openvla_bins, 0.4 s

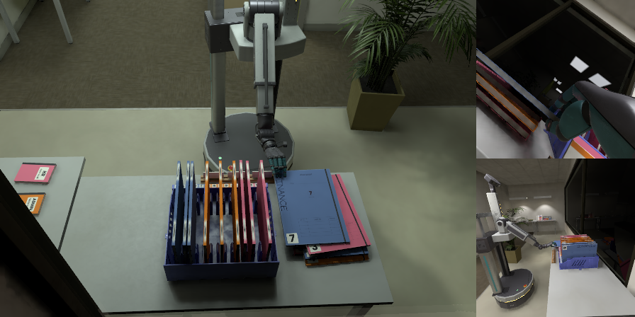R 191 73 1646, 14 98 -13, 18 -15 -97, 8, tips 17 37 122, 23 61 122, 3 60 121, -12 58 121, -27 76 107. Base. Camera 1359, 3 -65 -76

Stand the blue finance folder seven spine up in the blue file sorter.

137 97 93 93 65 139 0 126 128 129 128 127 128 128 129 128 127 135 129 128 128 128 128 128 128
